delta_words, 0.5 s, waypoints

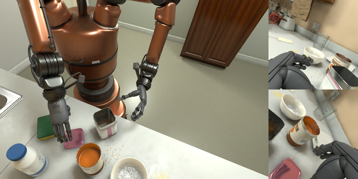R -196 508 255, 0 100 0, 25 0 -97, 81, tips 12 -10 103, 18 87 105, 3 89 105, -11 90 102. L 2 519 346, -80 29 -52, -54 3 84, 81, tips 13 11 103, 17 -89 104, 3 -90 106, -11 -90 102. Camera 620, 5 76 65, 100 -6 0

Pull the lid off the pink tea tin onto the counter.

R right 0t500500500i500501499m500500500r500499500 L right 2 up 1 away 1t500500500i500500500m500499500r500500500
